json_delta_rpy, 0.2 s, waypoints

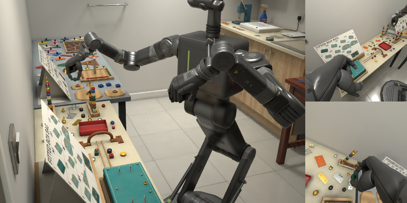R 365 -587 225, -2 -3 -100, 73 -68 0, 8, tips 16 29 124, 16 59 125, 6 45 63, -10 42 56, -22 42 51. L 429 201 375, -27 -28 -92, -76 65 2, 29, tips 15 -16 124, 15 -78 125, 6 -44 74, -10 -41 66, -22 -39 59. Base. Camera 1233 871 826, -64 -65 -41, -71 70 1

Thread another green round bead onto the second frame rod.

{"right": {"position": {"x": -57.0, "y": -26.4, "z": -5.1}, "rotation": {"roll": 0.2, "pitch": 0.5, "yaw": 7.5}, "grip": 0.00, "thumb": {"thumb_x": 0.7, "thumb_y": 13.8, "thumb_z": -3.8}, "index": {"index_x": 2.1, "index_y": -13.3, "index_z": -4.6}, "middle": {"middle_x": -0.1, "middle_y": 0.0, "middle_z": -0.1}, "ring": {"ring_x": -0.2, "ring_y": 0.2, "ring_z": -0.4}, "little": {"little_x": 0.6, "little_y": -0.6, "little_z": 0.2}}, "left": {"position": {"x": 0.1, "y": 0.0, "z": 0.2}, "rotation": {"roll": 0.1, "pitch": 0.0, "yaw": 0.0}, "grip": 0.31, "thumb": {"thumb_x": 0.2, "thumb_y": 0.4, "thumb_z": 0.0}, "index": {"index_x": 0.0, "index_y": 0.2, "index_z": 0.0}, "middle": {"middle_x": 0.0, "middle_y": 0.1, "middle_z": -0.4}, "ring": {"ring_x": 0.0, "ring_y": 0.1, "ring_z": -0.4}, "little": {"little_x": 0.2, "little_y": 0.0, "little_z": 0.1}}}
